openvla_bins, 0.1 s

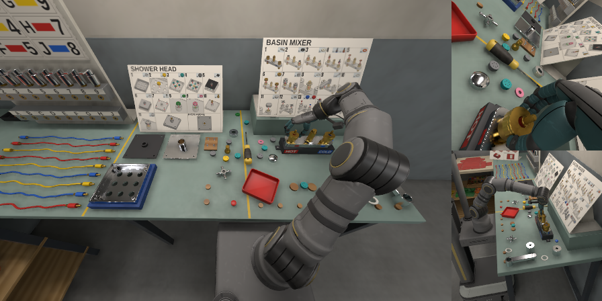R 289 -68 636, 0 64 77, -95 -23 20, 33, tips 12 17 104, 20 63 105, 6 62 105. Base. Head 0 50. Camera 1331, 0 -64 -77

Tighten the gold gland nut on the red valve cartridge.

128 128 128 128 154 158 53 128 128 128 128 128 128 128 128 128 128 128 128 128 128
